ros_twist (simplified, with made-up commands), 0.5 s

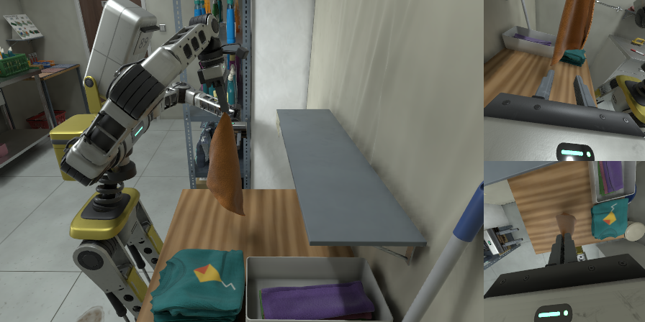R 389 -65 1293, 21 0 -98, 0 -100 0, 4. L 391 167 1073, 0 -96 -28, -100 0 0, 39. Base. Camera 462 -931 1559, -3 89 -45, 100 3 -1

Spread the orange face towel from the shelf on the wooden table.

right_twist: {linear: {x: 0.000, y: 0.000, z: 0.000}, angular: {x: 0.00, y: 0.00, z: 0.00}}
right_gripper: {position: 0.000}
left_twist: {linear: {x: 0.000, y: 0.000, z: 0.000}, angular: {x: 0.00, y: 0.00, z: 0.00}}
left_gripper: {position: 0.039}
cmd_vel: {linear: {x: 0.000, y: 0.000}, angular: {z: 0.000}}
